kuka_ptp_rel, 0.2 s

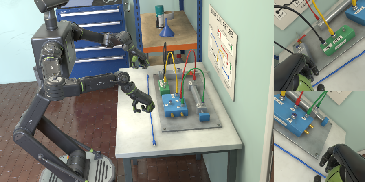R joints 67 78 -73 103 68 -56 29, 485 -405 923, -8 0 -100, 100 2 -8, 12, tips 18 28 106, 18 66 108, 6 44 74, -10 40 66, -22 40 59. L joints 57 33 -59 114 39 -96 61, 479 103 932, -9 -1 -100, -100 3 9, 11, tips 17 -29 106, 17 -66 108, 6 -43 74, -10 -40 66, -21 -39 59. Torso joints 424. Base. Camera 507 -1880 1802, -3 89 -46, 100 -1 -8

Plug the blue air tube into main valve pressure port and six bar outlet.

R: PTP_REL {A1 0.12, A2 -0.04, A3 0.04, A4 0.44, A5 -0.34, A6 -0.34, A7 0.47}
L: PTP_REL {A1 -0.16, A2 0.42, A3 0.18, A4 0.27, A5 0.14, A6 0.21, A7 -0.07}
L: GRIP(11.1)
SET_base({forward 12.8, left -43.5, turn_left 0.08})
